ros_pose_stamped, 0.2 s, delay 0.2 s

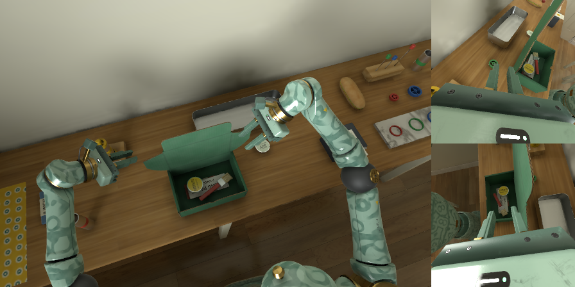R 608 -13 266, -11 66 -75, 99 16 1, 34. L 659 343 208, 35 -75 -56, -90 -43 0, 18. Base. Camera 291 159 962, 42 -10 -90, -23 -97 0
right_pose: {position: {x: 0.6082, y: -0.0125, z: 0.2663}, orientation: {x: -0.603, y: -0.714, z: -0.233, w: 0.271}}
right_gripper: {position: 0.0344}
left_pose: {position: {x: 0.6593, y: 0.3428, z: 0.2083}, orientation: {x: 0.747, y: -0.472, z: 0.396, w: 0.250}}
left_gripper: {position: 0.0185}
base: {forward: 0.0000, left: 0.0000, turn_left: 0.000}

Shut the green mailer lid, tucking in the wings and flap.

right_pose: {position: {x: 0.6659, y: -0.0057, z: 0.2398}, orientation: {x: -0.598, y: -0.660, z: -0.308, w: 0.334}}
left_pose: {position: {x: 0.6591, y: 0.3432, z: 0.2082}, orientation: {x: 0.747, y: -0.472, z: 0.396, w: 0.250}}
base: {forward: 0.0001, left: 0.0000, turn_left: 0.000}
